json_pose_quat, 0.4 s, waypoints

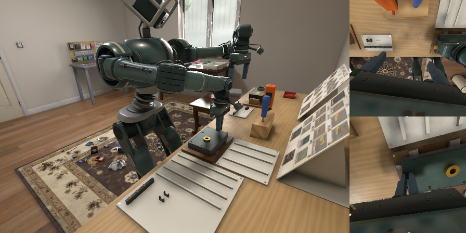R 401 52 50, 0 0 -100, 1 -100 0, 8. L 401 237 246, -1 0 -100, -22 -98 0, 110. Base. Camera 699 -649 454, -57 71 -42, 79 61 -3
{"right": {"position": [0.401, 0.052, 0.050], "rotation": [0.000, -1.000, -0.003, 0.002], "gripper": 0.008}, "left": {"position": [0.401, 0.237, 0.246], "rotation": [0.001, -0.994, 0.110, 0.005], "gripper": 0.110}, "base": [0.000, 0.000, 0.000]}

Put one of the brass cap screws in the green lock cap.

{"right": {"rotation": [-0.001, -1.000, 0.000, 0.002], "gripper": 0.023}, "left": {"position": [0.400, 0.237, 0.245]}}
